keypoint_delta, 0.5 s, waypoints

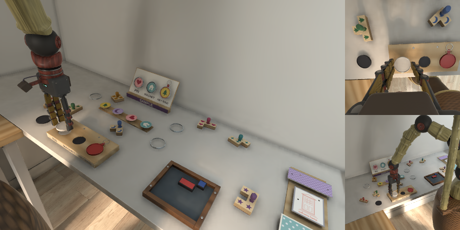R -346 448 587, 0 100 0, 85 0 -53, 53. Base. Camera 1312, 5 55 84, 100 -10 0

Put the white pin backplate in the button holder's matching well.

R498518498504501498496501503 B500500500
